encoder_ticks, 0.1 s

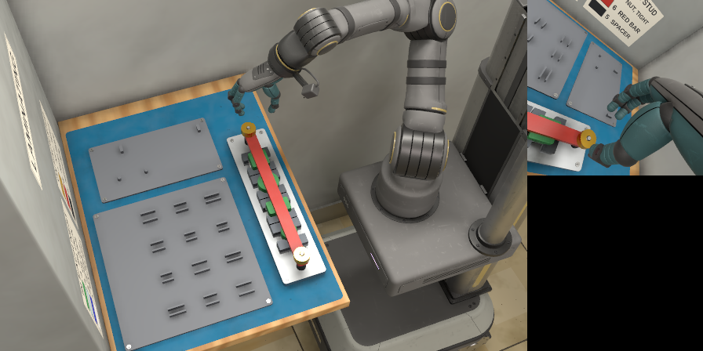R joints 120 56 138 114 -59 80 38, 357 -133 965, -1 0 -100, 94 -35 -1, 44, tips 13 11 104, 20 67 105, 5 67 105. Torso joints 337. Base. Camera 614 655 1980, -18 -52 -83, -94 33 0
3410,2680,3613,3348,1377,2961,2482,44,13,11,104,20,67,105,5,67,105,337,0,0,2048

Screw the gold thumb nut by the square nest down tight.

done
